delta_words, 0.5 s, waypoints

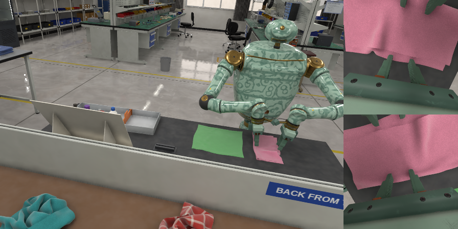R 520 710 1139, 17 99 -4, -25 0 -97, 40. L 637 706 1106, -17 98 5, 24 0 97, 39. Base. Camera 1531, 3 45 89, 100 -7 0

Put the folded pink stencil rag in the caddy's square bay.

R down 14 ccw 1 close 10 L right 1 down 14 ccw 1 close 10 B500500500
